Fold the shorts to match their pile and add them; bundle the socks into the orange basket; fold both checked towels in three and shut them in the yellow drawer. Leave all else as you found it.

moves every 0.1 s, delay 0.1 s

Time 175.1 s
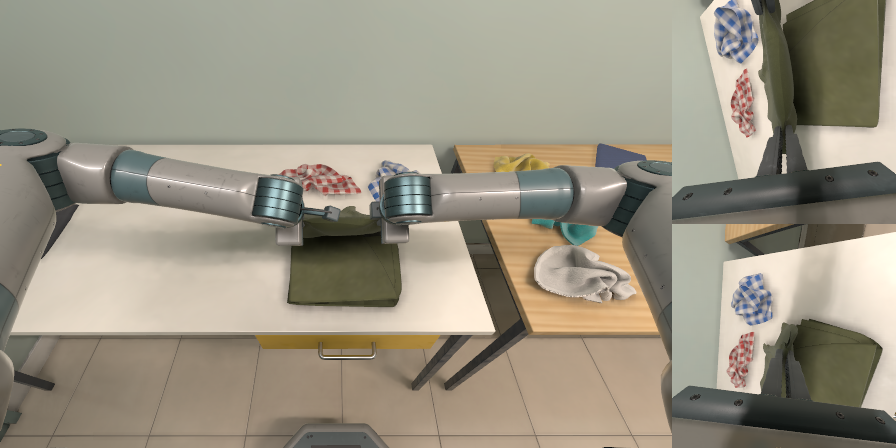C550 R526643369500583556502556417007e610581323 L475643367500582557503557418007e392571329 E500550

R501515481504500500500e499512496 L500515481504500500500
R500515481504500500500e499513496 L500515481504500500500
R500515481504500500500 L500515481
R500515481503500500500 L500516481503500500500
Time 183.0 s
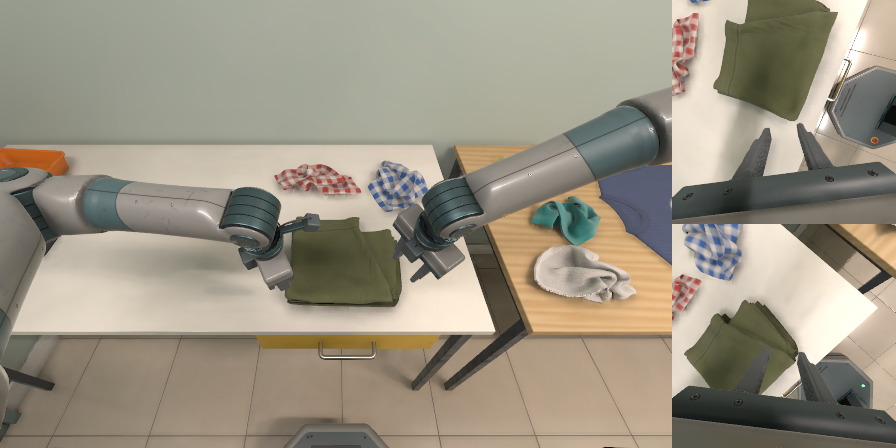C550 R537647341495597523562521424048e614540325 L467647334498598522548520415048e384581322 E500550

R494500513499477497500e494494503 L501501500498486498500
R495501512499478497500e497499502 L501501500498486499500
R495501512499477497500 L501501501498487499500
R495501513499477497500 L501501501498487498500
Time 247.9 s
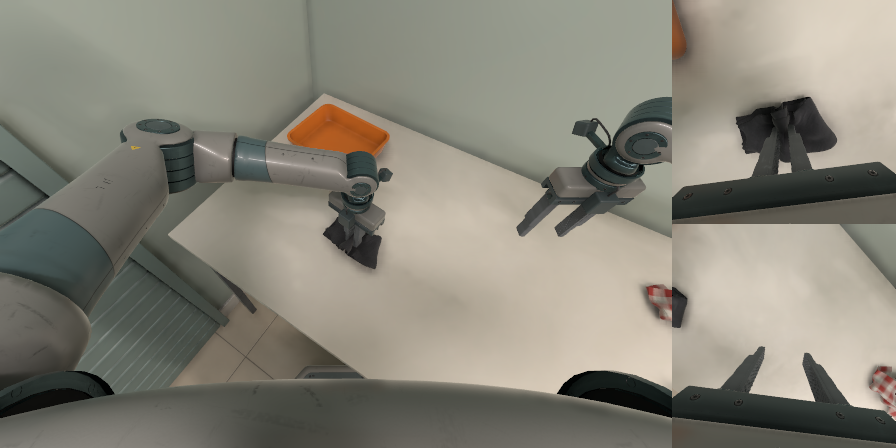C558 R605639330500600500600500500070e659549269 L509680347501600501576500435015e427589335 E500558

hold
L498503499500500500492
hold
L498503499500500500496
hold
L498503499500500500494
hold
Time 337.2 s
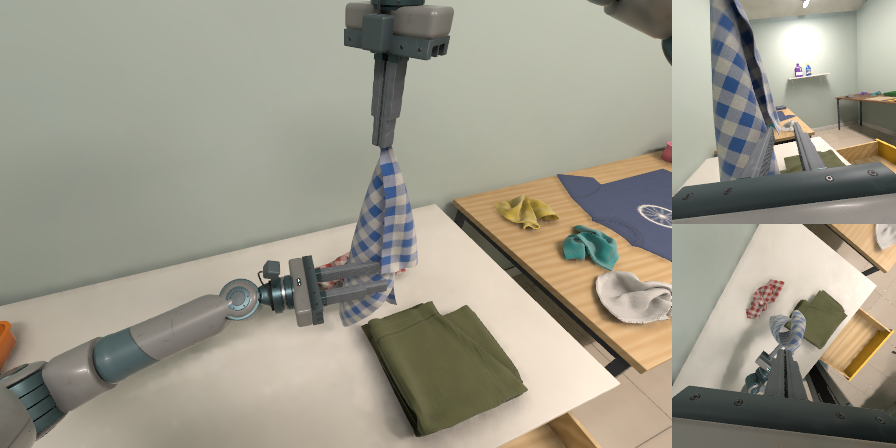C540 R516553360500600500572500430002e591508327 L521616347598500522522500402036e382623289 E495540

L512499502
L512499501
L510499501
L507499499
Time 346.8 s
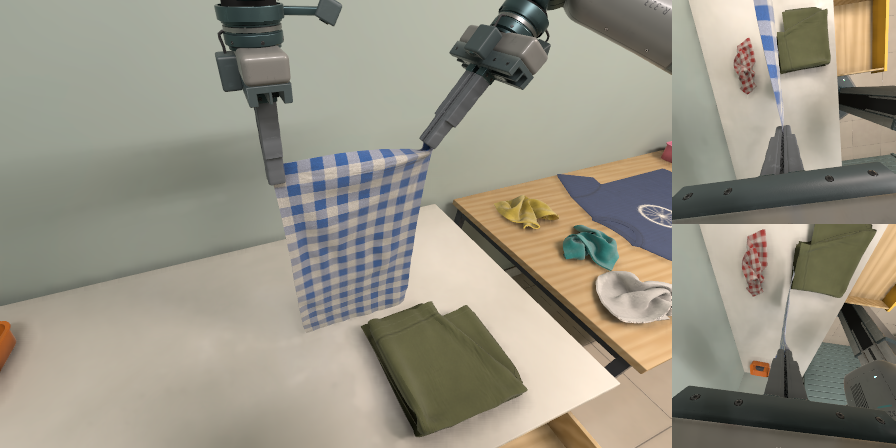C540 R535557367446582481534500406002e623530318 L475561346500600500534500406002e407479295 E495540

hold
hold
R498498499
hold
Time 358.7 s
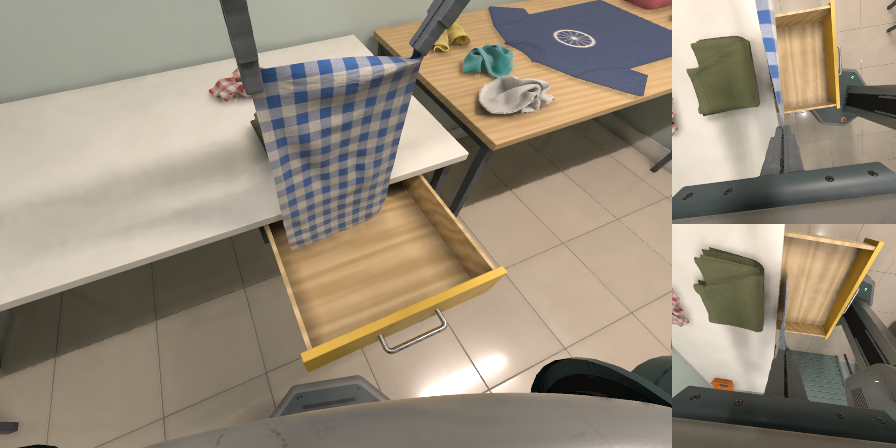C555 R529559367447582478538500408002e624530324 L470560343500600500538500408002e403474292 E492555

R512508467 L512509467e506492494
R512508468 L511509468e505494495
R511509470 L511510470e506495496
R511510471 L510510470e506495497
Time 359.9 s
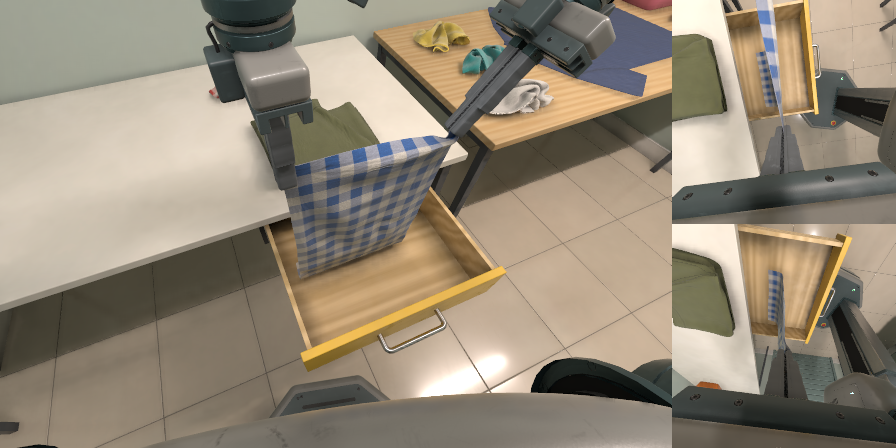C555 R541574340447582478538500408002e643539306 L482575315500600500538500408002e411468289 E492555

R508524477 L508524477e519500506
R507523480 L507524479e519501507
R506520484 L505521483e518501506
R504516487 L503517487
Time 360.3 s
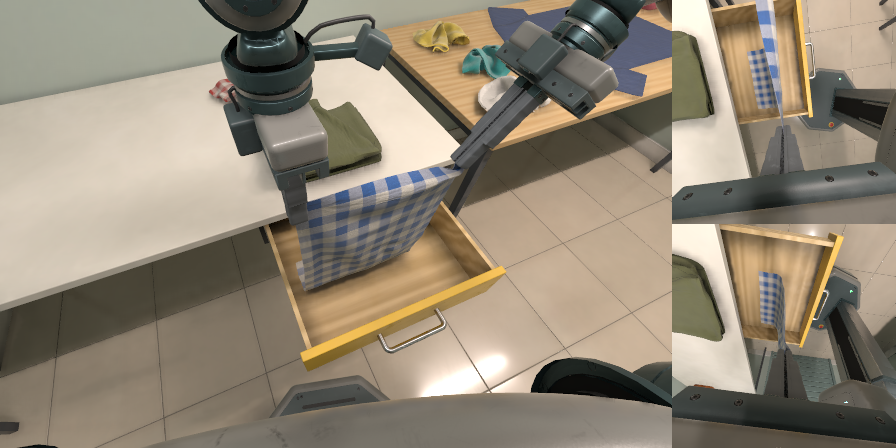C555 R544583331447582478538500408002e648543298 L485584307500600500538500408002e419466291 E492555

R502511491 L501511491
hold
hold
hold
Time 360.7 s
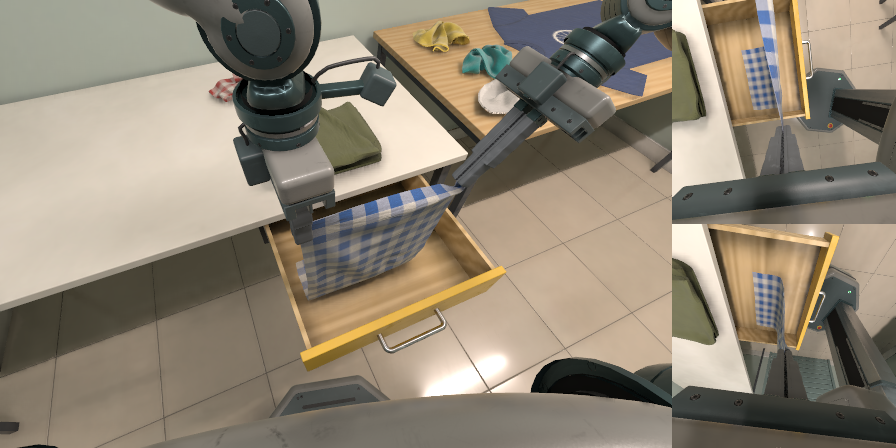C555 R545587329447582478538499408002e649545296 L486588305500600500538500408002e421466291 E492555

hold
hold
L500499499
R499499500
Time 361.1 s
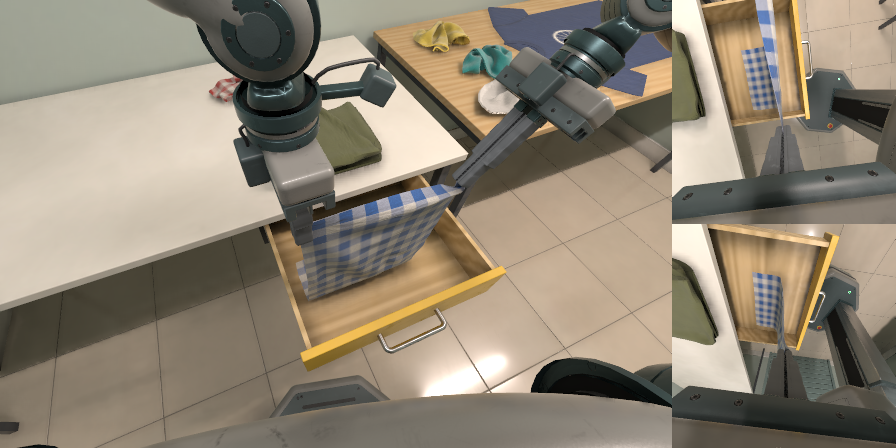C555 R545587329447582478538499408002e649545296 L486588305500600500538500408002e421466291 E492555

L499499500
hold
hold
hold
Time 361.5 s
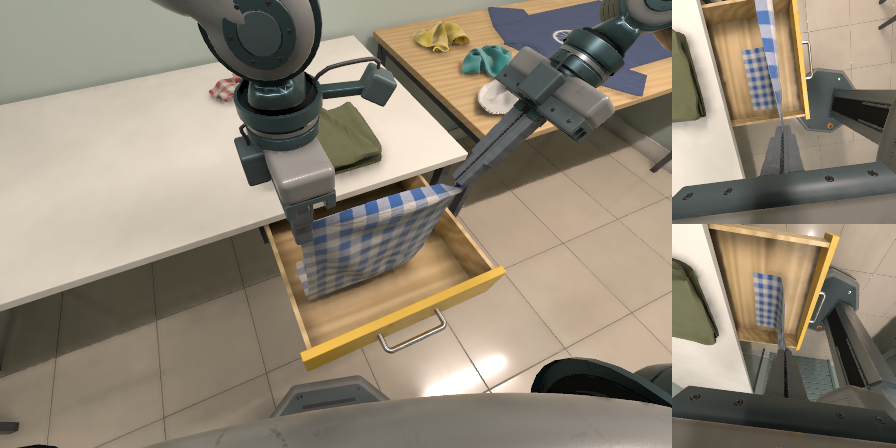C555 R545587329447582478538499408002e649544296 L486588305500600500538500408002e421467291 E492555

hold
hold
hold
hold
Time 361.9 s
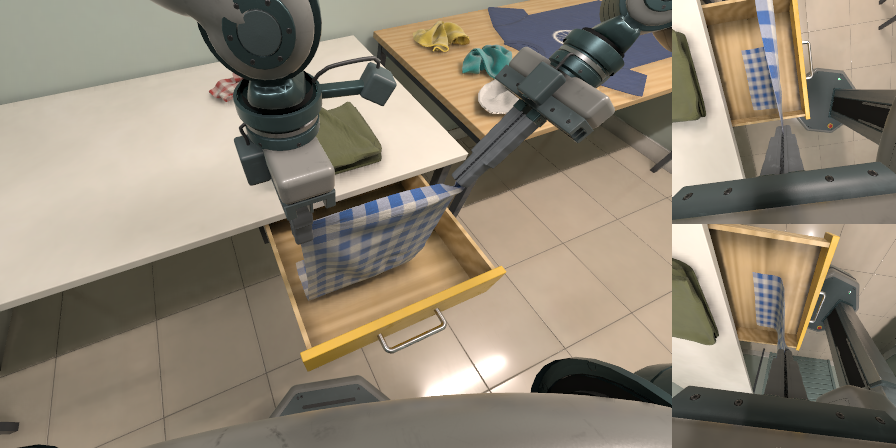C555 R545587329447582478538499408002e649545296 L486588305500600500538500408002e421467291 E492555

hold
R499503500 L499504499
R499508500501500500500 L499510499
R499515502 L498516501
R498520504 L497520504
R496523509e497504506 L495523509e510510514
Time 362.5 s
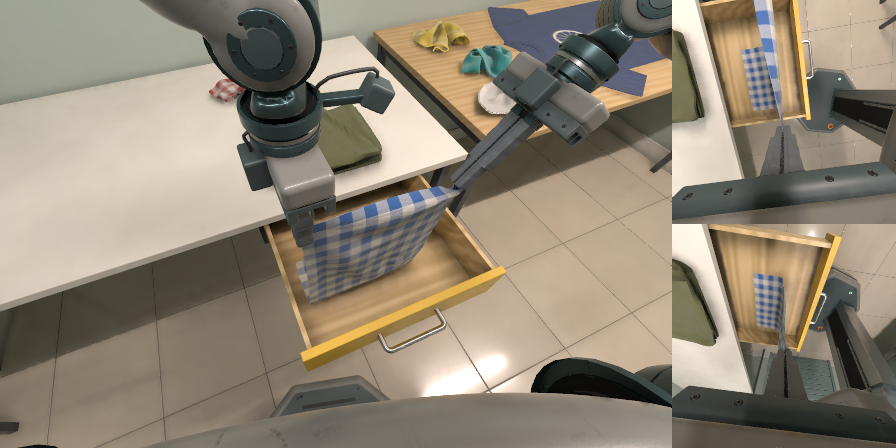C555 R545590330447582478538500408002e649546297 L486592305500600500538500408002e423468294 E492555

R494523514 L493524513
R492523519 L491524519
R490522523 L489522522
R488521525 L488522525
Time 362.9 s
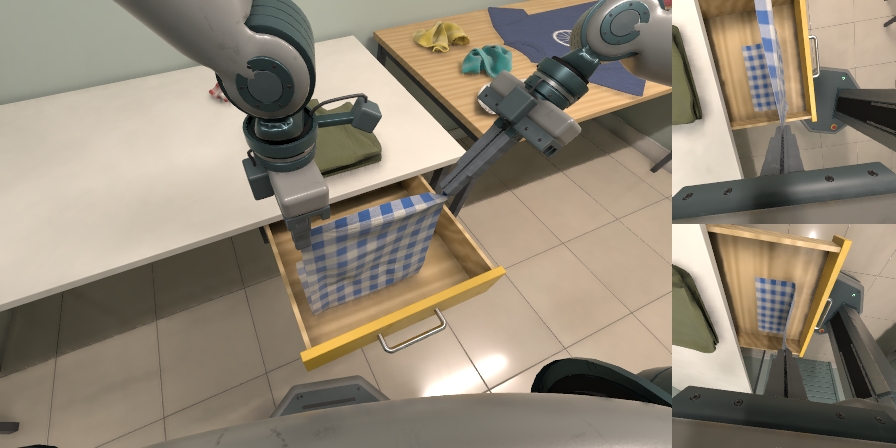C555 R543599335447582478539500408002e646548301 L484600311500600500538500408002e425473300 E492555

R487521526 L487521526
R488521526 L487521526
R488521525 L488521525
R489521524 L489521524e487529522
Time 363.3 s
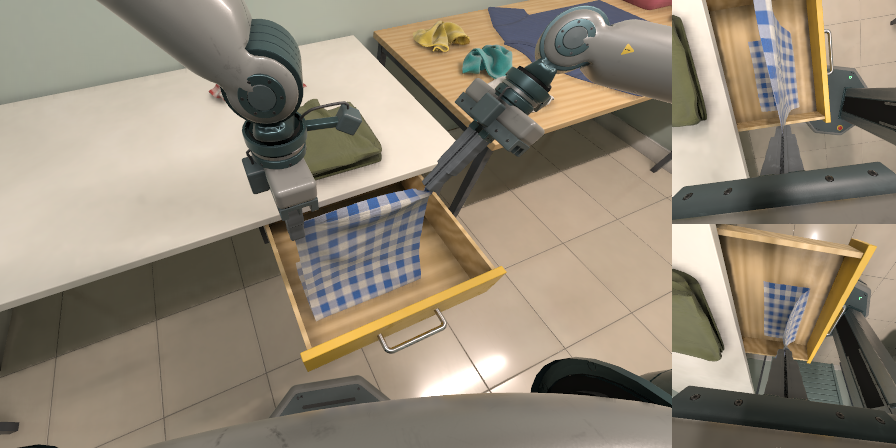C555 R539607344447582478539500408002e641551309 L480608320500600499538499408002e422480306 E492555

R490522523 L489521523e481535523
R490522523e485507518 L489522523e477539524
R489522523e484507518 L489522523e477541522
R490521523e483507518 L489522523e477541520
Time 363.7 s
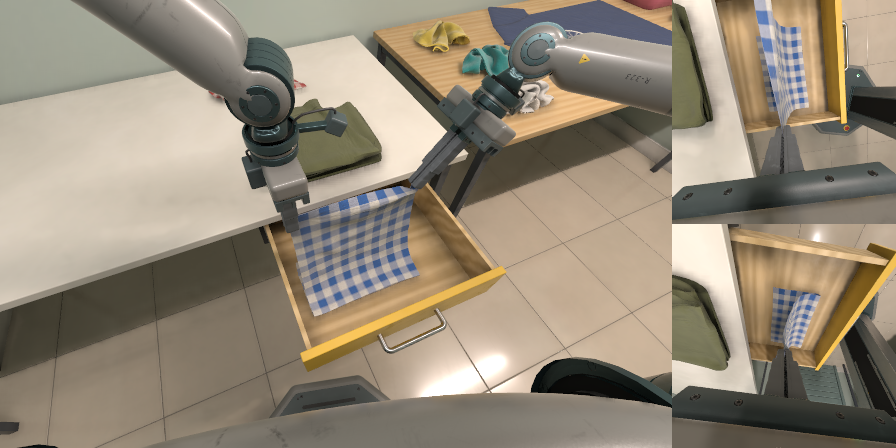C555 R535614353447582478539500408002e636553315 L476616328500600499538499408002e415492313 E492555

R490521523 L490522523e477541518
R490521523 L489522522e479541516
R490521522 L489522522e483537514
R490520521 L490520521e485536512
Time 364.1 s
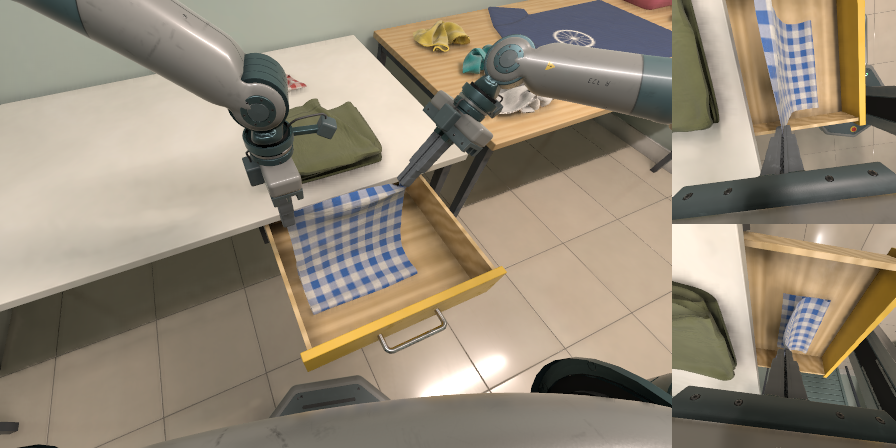C555 R532622361447582478539500408002e630556321 L473624336500600499538499408002e407506319 E492555

R491518519 L491518519e486535510
R493514515 L492514515e489527507
R495510511 L494510511e494519505
R497505507 L496505506e498510503
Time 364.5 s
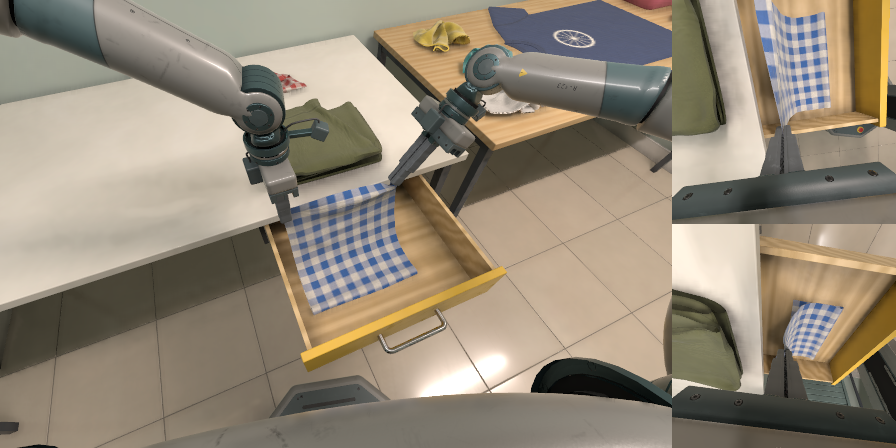C555 R529628367447582478539500408002e626559324 L471630342500600499538499408002e404514321 E492555

L498502502e500506502
R499500500 Le501502501
hold
hold
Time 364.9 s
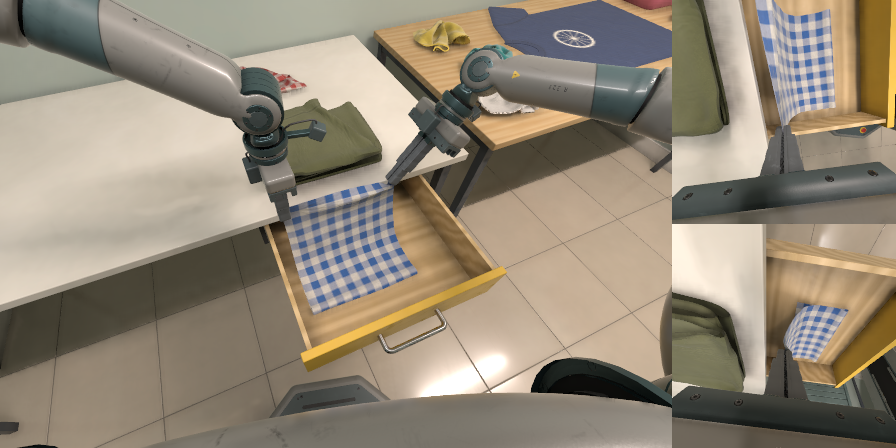C555 R529630369447582478538500408002e625560325 L470631344500600500538500408002e403516322 E492555

hold
hold
R500503498 L500504498
R500508497 L501509497
R501515495 L501516495500500501500
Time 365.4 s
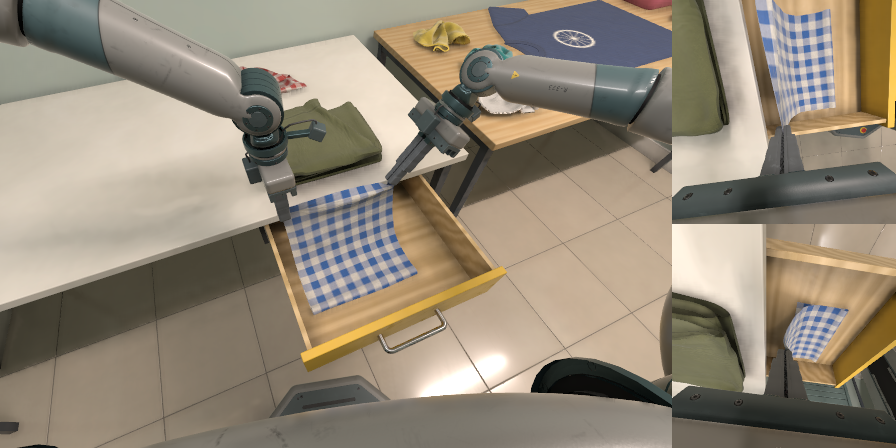C555 R529630369447582478538500408002e625560325 L470631344500600500538500408002e403516322 E492555

R502520492 L502519493501501501500
R504522488501501500500 L504522489502501501500e504520508
R506522484502502500500 L505522484503500501500e502526508
R507521480503502500500 L507522480504500501500e504523508
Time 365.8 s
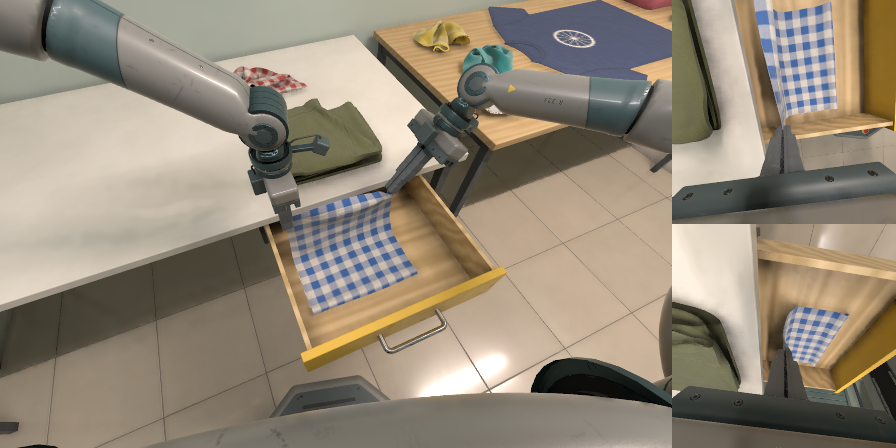C555 R530638366447582479538501407002e627563323 L471639342499600501537501407002e405522324 E492555

R508520477503502500500 L508520477504500502500e511517508
R510519474503502499500 L510519475504500502500
R510518473503502499500 L510519473504500502500
R510518473503502499500 L510519473504500501500
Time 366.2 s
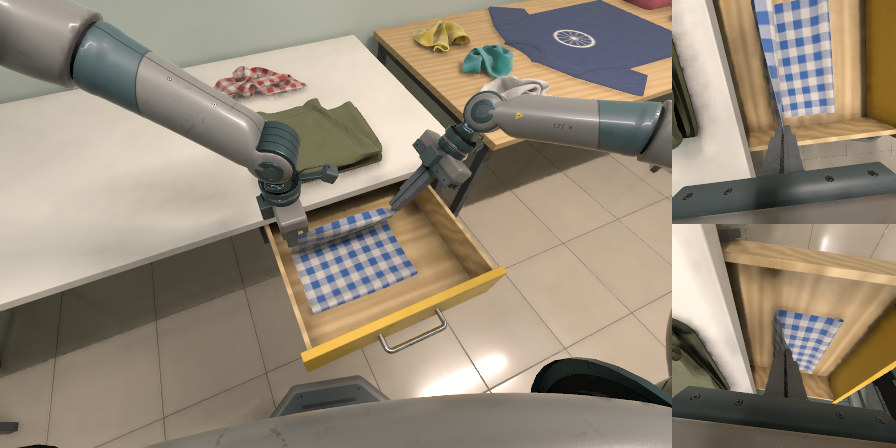C555 R533645358447583483536504407002e633565317 L474646334497600506538506408002e410527327 E492555

R509519474503501499500 L509519473505500501500
R509520475503501499500 L508520475506500502500
R509520477504502499500 L508521476507500503500
R509521477504502498500e510502487 L508521478507500503500
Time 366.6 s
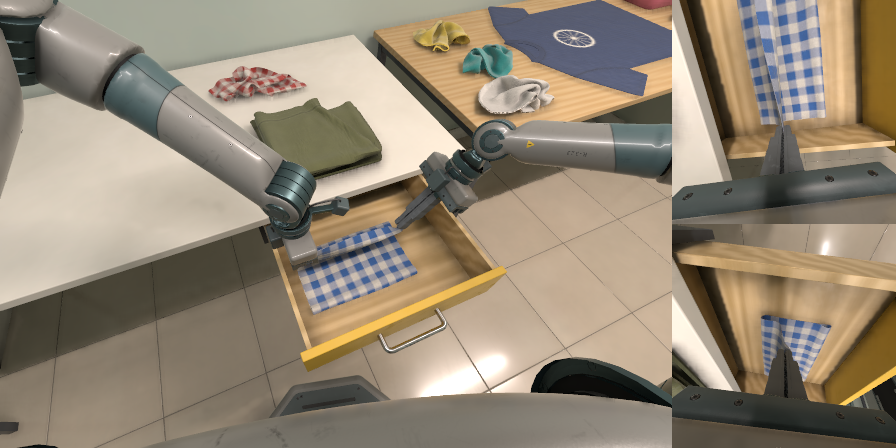C555 R536651351447584487534507406002e637567313 L477652327495599511537512408002e415532330 E492555

R509521477504502498500 L508521478507500503500
R508521477504502498500 L508521478507500503500
R508521478504502498500 L508521478507500503500e533528506
R508519479505502498500 L508519480507500503500e532529504
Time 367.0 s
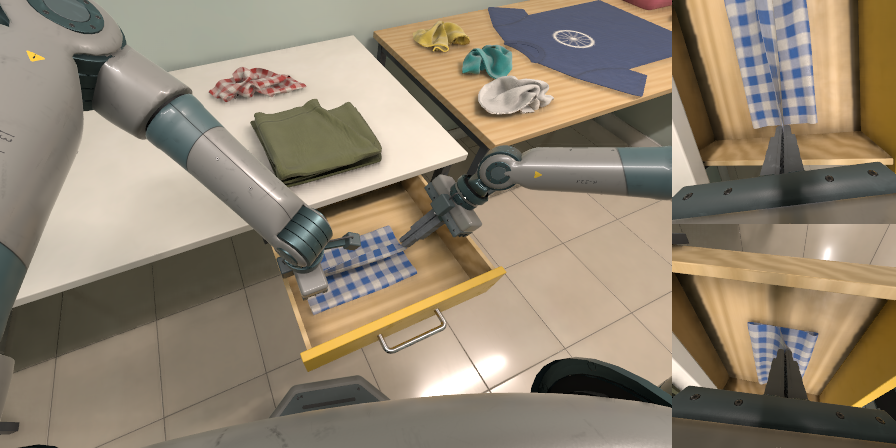C555 R539659343449585492532510406002e640568308 L480660319492598519537521409002e425541333 E492555

R507517481504502498500e505505491 L507517482507500502500e523534502
R505514484503502499500 L505515484505500502500e512535501
R503510489502501499500 L503510488504500501500e506531499
R502506493 L501506493e502519499
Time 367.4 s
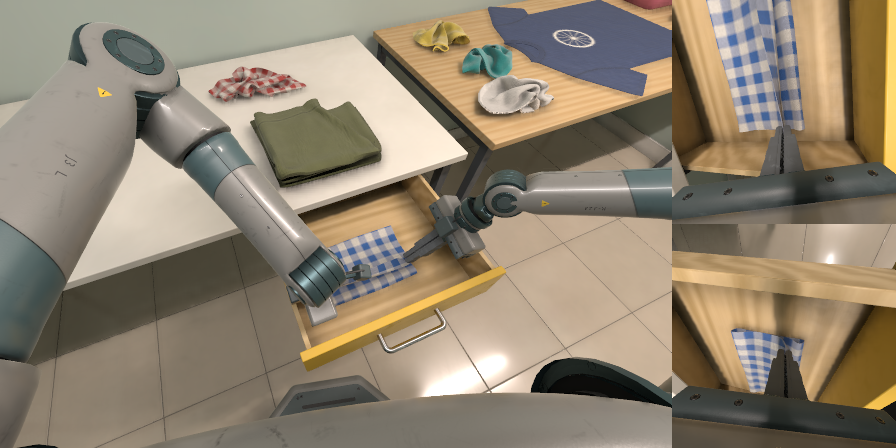C555 R542666336450587498530515406002e643570303 L483667313489596527536529411002e434555334 E492555

hold
hold
hold
R501500496501500498500 L501500495
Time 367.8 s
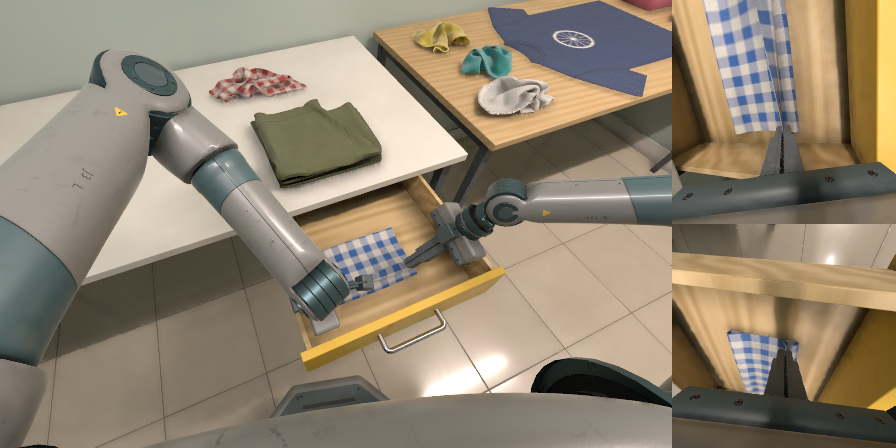C555 R542668335450587498530515406002e643570303 L483669311488595529536531412002e434558334 E492555

R503500492502500497500 L502501492501499501500
R504501489502500496500 L503501489
R505501489501500496500 L503501488
R505501489501500496500 L503501488501500500500e505512499
